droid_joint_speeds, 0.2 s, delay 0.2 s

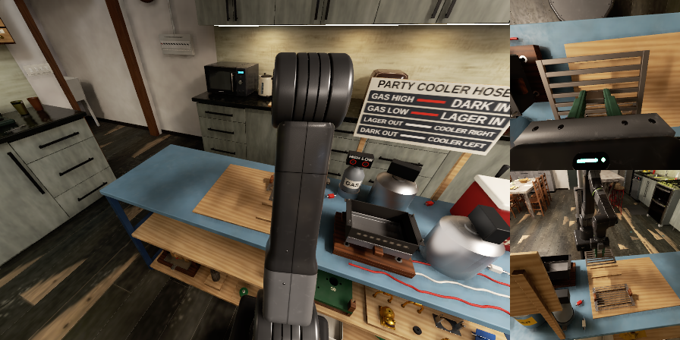R joints -8 28 91 1 61 13, 518 5 1003, 1 1 -100, 9 100 1, 32. Torso joints 459. Base. Camera -83 22 1517, 79 20 -58, 25 -97 0

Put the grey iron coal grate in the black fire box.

[0.52, -0.08, -0.05, 0.06, 0.07, -0.51, 1.00, 0.000, 0.000, 0.000, 0.00]
